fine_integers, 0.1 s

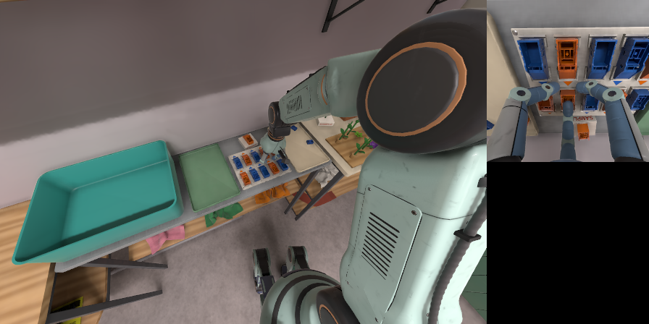R 450 77 32, 11 4 -99, 19 98 6, 30, tips 0 -23 146, 20 12 146, -19 12 144. Camera 49 206 592, 56 -3 -83, -6 -100 0
44969,7664,3176,2903,30248,746,3024,0,-2346,14608,2008,1181,14628,-1938,1164,14423

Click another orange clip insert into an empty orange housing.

44715,7665,1445,2919,30436,658,3221,0,-2292,14597,2007,1170,14639,-2054,1213,14674
